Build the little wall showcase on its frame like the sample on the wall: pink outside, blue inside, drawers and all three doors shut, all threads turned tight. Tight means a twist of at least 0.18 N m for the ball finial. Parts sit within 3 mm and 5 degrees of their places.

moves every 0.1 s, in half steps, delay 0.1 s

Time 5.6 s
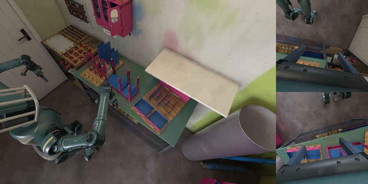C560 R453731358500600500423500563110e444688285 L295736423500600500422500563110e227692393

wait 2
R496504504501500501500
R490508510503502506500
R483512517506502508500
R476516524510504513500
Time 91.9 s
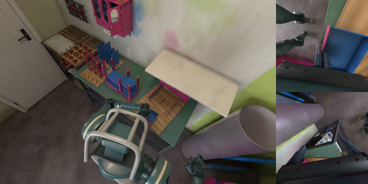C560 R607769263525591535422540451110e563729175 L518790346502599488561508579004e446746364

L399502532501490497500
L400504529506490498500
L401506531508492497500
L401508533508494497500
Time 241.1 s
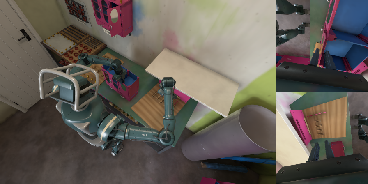C560 R553699370514595529434531432020e542682288 L471734413516598487566499575020e393697446

R501478502 L442450559506500500500
L432470571508498499500
L427478576510498499500e413486505
Re499498496 L425480577510498499500
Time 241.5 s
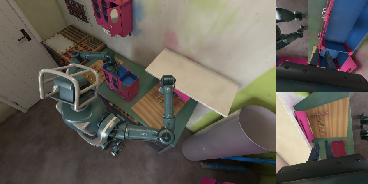C560 R553696370516594530434532432020e542681288 L459727426517598492566495575020e382694447

L427480576510498499500
L427480576508498499500
L426478579508498499500
L428480578510498499500
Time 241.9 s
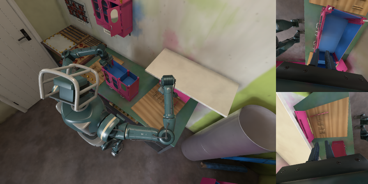C560 R553697370516594530434532432020e542681288 L443722442519598498564489576020e363693446

L425480577510498499500
L427480576510498499500
L429480576510498499500
L432480573508498499500
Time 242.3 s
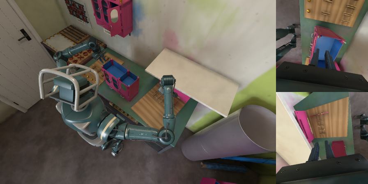C560 R553697370516594530434532432020e542681288 L425717461520598507563482575020e346693442

L447484555506500498500
L464490536506500498500e477496489
L483496519e487494494
hold
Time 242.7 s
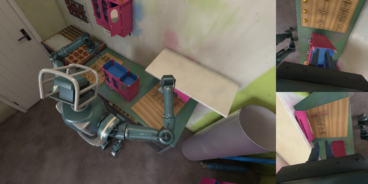C560 R553696370516594530434532432020e542681288 L417715470522597510563478575020e341693439

hold
L500500500
B500500501
B499496509
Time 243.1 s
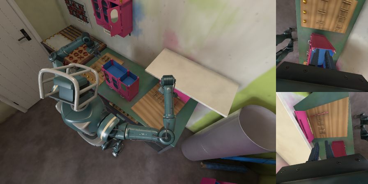C560 R553697370516594530434532432020e542680288 L416715470521597510563478575020e341692439

B499488523
B498479539
B497473550
B497470556
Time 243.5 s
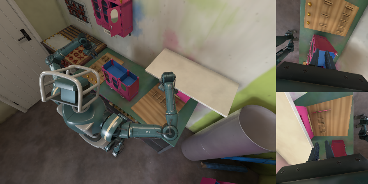C560 R553697377513594531440532427020e547680293 L409715466520597512556478580020e337692431

B498470556
B498474550
B498481537
B499489521
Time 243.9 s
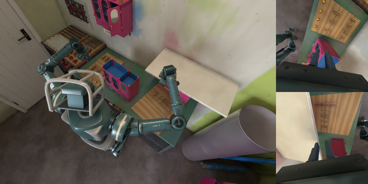C560 R553697390508594532452532418020e560680307 L397714456518597515543478588020e331692410

hold
hold
hold
hold
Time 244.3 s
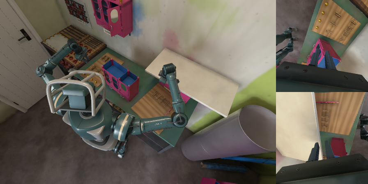C560 R552697393507594533454532417020e563680310 L395715454518597516541478589020e330692405

hold
hold
R500500500
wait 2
E493501
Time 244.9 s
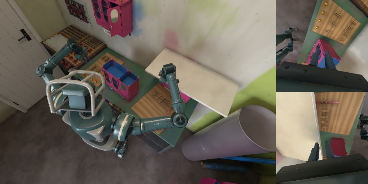C560 R552697392507594533454532417020e563680310 L395715454518597516541478589020e330692405

E471504
E444507
E426510
E430509
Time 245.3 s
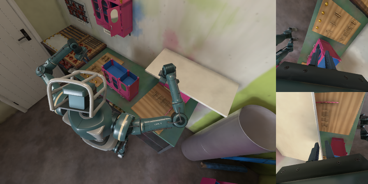C560 R552697392507594533454532417020e563680310 L395715454518597516541478589020e330692405

E453507
hold
hold
hold
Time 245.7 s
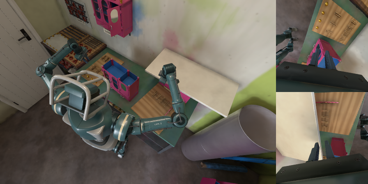C560 R552697392507594533454532417020e563680310 L395715454518597516541478589020e330692405

hold
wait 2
R491512491500494496514
R481524482500486489500
R470538472497478484500
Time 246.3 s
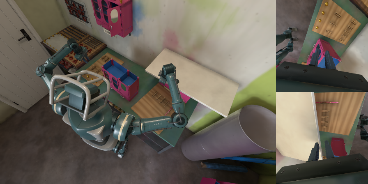C560 R551697392508594533455533417020e563681309 L395715454518597516541478589020e330692405

R465546465495472480500
R465550465496470477500
R468548468496472476500
R477546473493472475500
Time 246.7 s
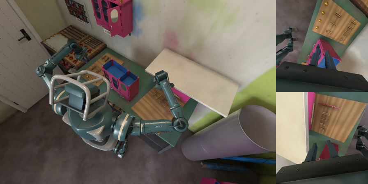C560 R545707385516593533477536410034e564684304 L395715454518597516541478589020e330692405

R487544480493472475500
R496540486492474473500
R505536491490476474500
R514532498490478472500
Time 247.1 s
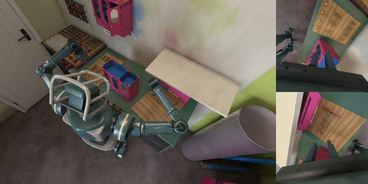C560 R541716381527590533503533406034e564687301 L395715454518597516541478589020e330692405

R521530504490478472500
R525528506490478472500
R527528507489478470500
R527526507489478470500
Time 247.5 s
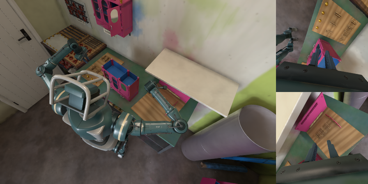C560 R546724381542585531527521406034e565689303 L395715454518597516541478589020e330692405

R527526507491480469500e500502504
R528526509491480469500
R526524510489478470500
R526526510489478470500
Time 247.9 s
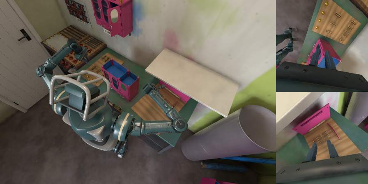C560 R552729383556576532545505411034e565690304 L395715454518597516541478589020e330693405

R525528511489480470500
R523530512489480470500
R522530514487480471500
R522530519487480471500
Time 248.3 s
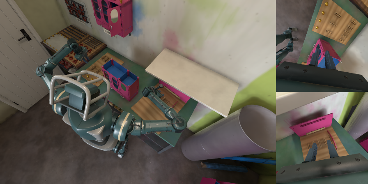C560 R557735385566567535556488418034e565692306 L395715454518597516541478589020e330693405

R519532522487482471500
R517534523484482470500
R515536524484482470500
R515536524484484470500
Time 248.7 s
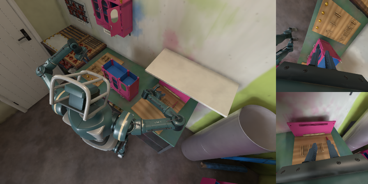C560 R561742389574555538562466429034e565695311 L395715454518597516541478589020e330693405

R516536526484484470500e495508537
R515536528484482470500e493506538
R517534528484482470500
R521534528483484472500
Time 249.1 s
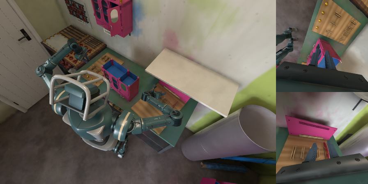C560 R564749395580542542559444442034e564697319 L395715454518597516541478589020e330692405

R524532529483484472500
R528530529484484470500
R531526530484482470500e496524511
R535526530482482471500e496528506
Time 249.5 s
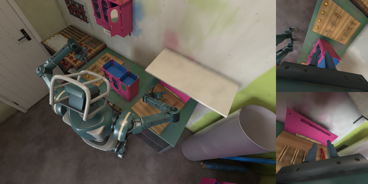C560 R571757402583528548549423459034e562701325 L395715454518597516541478589020e330692405

R539524528482484471500e495532504
R540522530484484470500
R540522530484482470500e494524507
R541522532484482470500e495524504
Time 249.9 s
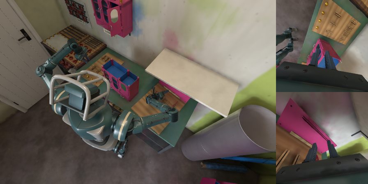C560 R578761408582517555536411473034e561706327 L395715454518597516541478589020e330692405

R540522530482484471500e493522510
R541522532483484472500e494526505
R539522533485482472500
R541524532485484472500
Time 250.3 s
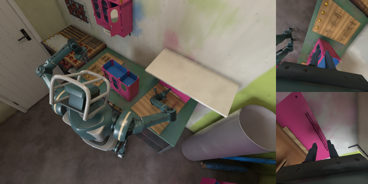C560 R587766415577507563518402489034e560711328 L395715454518597516541478589020e330692405

R542522534486486473500e487528515
R540514535490490483500e488526512
R533506529
R519498518
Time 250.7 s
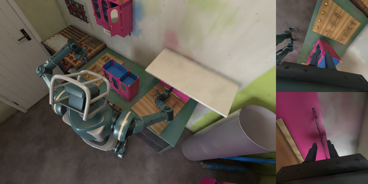C560 R596771422571499571499400500034e557717332 L395715454518597516541478589020e330692405

R505500506
hold
R500500500500500500500
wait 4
R502500499
hold
hold
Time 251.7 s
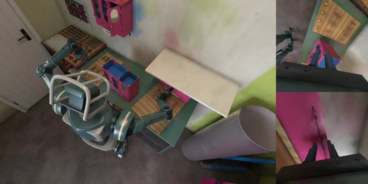C560 R598770425571499571499400500034e556717334 L395715454518597516541478589020e330692405

hold
R509500511
R517502523
R519502527
R516500521
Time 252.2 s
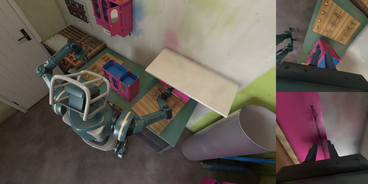C560 R600770427571499571499400500034e555718335 L395715454518597516541478589020e330692405

R511500510
R503500503
hold
R500498500500500500466
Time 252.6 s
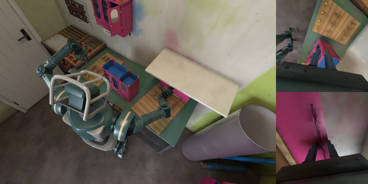C560 R603771430571500571499400500034e553719338 L395715454518597516541478589020e330692405

hold
hold
hold
hold
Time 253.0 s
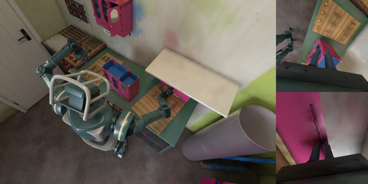C560 R603771430570500571499400500012e553719338 L395715454518597516541478589020e330692405

hold
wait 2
R500476500
R500450500
R496424495498502501500
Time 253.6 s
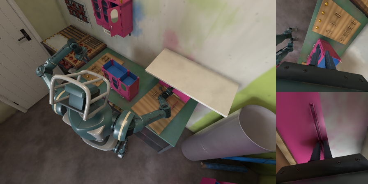C560 R602770430570500571500400501012e554718337 L395715454518597516541478589020e330692405

R487418486496502502500
R472426467492502506500
R454440446484504509500
R438456431477506512500e523446430
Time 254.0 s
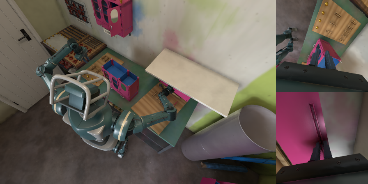C560 R599755426571506570503400505012e561707327 L395715454518597516541478589020e330692405

R431466424476506515500e517454431
R426472419474506516500e512468433
R426474417474506516500e507474438 Le499498498
R426474417474506516500
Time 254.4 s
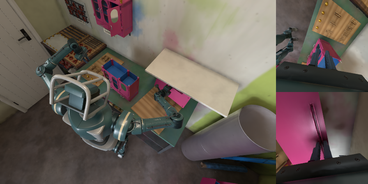C560 R583746408573530562517405525012e565696309 L395715454518597516541478589020e330692405

R426474419474506516500e499474454
R431474424476506515500e497454473
R435478428478506514500e493444485
R434476427476508515500e492444488
